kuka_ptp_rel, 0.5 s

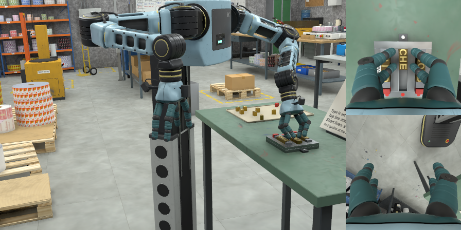R joints 90 146 -102 138 -99 82 82, 151 -482 1070, 0 0 -100, 0 100 0, 112, tips 19 -66 131, 19 66 131, -19 66 131, -19 -66 131. L joints 66 46 -112 117 36 -46 136, 380 78 911, 28 -31 -91, -74 -67 1, 29, tips 19 22 131, 19 -23 131, -19 -22 131, -19 22 131. Torso joints 857. Base. Camera 627 -1361 1369, -46 85 -25, 88 46 -4

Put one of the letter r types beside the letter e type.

R: PTP_REL {A1 -0.01, A2 0.10, A3 0.04, A4 0.11, A5 0.00, A6 0.01, A7 0.00}
L: PTP_REL {A1 12.74, A2 18.41, A3 -10.09, A4 10.75, A5 20.95, A6 9.15, A7 -43.47}
L: GRIP(28.9)
